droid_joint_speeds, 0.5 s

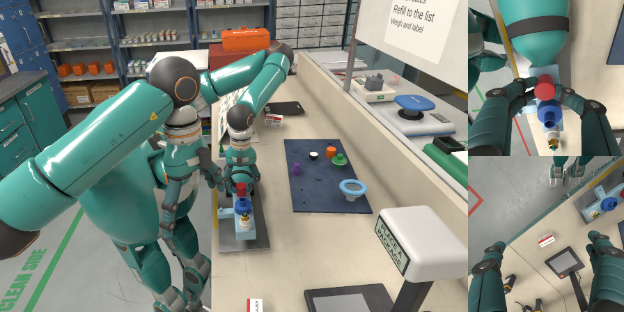R joints 104 70 -52 104 116 -115 -24, 384 -213 325, 0 0 -100, 0 100 0, 126, tips 0 -75 146, 12 74 147, -12 74 147. L joints 114 58 -91 132 -76 71 117, 303 94 119, 0 -2 -100, 92 40 -1, 23, tips 0 20 145, 12 -20 146, -12 -19 147. Torso joints 481. Base. Camera 671 -517 694, -45 71 -54, 86 51 -5

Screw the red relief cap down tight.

[-0.01, -0.01, -0.01, 0.00, -0.01, 0.01, -0.01, 0.00, 0.000, 0.000, 0.000, 0.000, 0.000, 0.000, 0.000, 0.000, 0.000, -0.17, -0.04, 0.17, -0.04, -0.02, 0.15, -2.01, 0.94, 0.000, 0.000, 0.000, 0.000, 0.000, 0.000, 0.000, 0.000, 0.000, 0.002, 0.000, 0.000, 0.000]
